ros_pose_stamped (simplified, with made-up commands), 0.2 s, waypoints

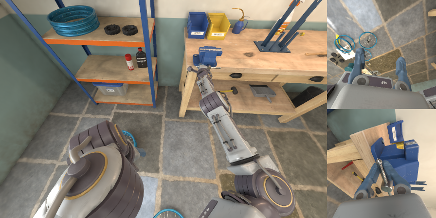R 543 -674 927, 67 -70 -24, 15 -18 97, 2. L 312 -8 1082, 0 0 -100, 0 -100 0, 72. Base. Camera 212 -46 1440, 40 -36 -84, -67 -74 0
right_pose: {position: {x: 0.5428, y: -0.6742, z: 0.9272}, orientation: {x: 0.732, y: 0.287, z: 0.237, w: 0.570}}
right_gripper: {position: 0.0020}
left_pose: {position: {x: 0.3122, y: -0.0079, z: 1.0816}, orientation: {x: -1.000, y: 0.000, z: 0.000, w: 0.000}}
left_gripper: {position: 0.0720}
base: {forward: 0.0000, left: 0.0000, turn_left: 0.000}

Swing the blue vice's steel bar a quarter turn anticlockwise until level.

right_pose: {position: {x: 0.5409, y: -0.6734, z: 0.9202}, orientation: {x: 0.717, y: 0.322, z: 0.192, w: 0.588}}
right_gripper: {position: 0.0000}
left_pose: {position: {x: 0.3116, y: -0.0081, z: 1.0815}, orientation: {x: -1.000, y: 0.000, z: 0.000, w: 0.000}}
base: {forward: 0.0001, left: 0.0002, turn_left: 0.000}
